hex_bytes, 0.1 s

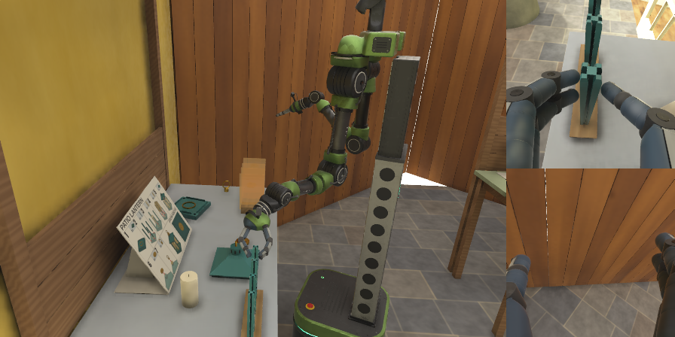R 221 477 2145, -37 37 85, 80 -33 50, 126, tips 0 -75 146, 12 74 147, -12 74 147. L 21 684 968, -5 54 -84, -100 0 6, 22, tips 0 20 146, 12 -20 146, -12 -20 146. Base. Camera 875, 1 37 93, 100 -2 0

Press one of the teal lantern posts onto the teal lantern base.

8008008008008008000008008008008008008008008008007FC7F8800800800800E4B8007EE80080081D80080081E800800800800
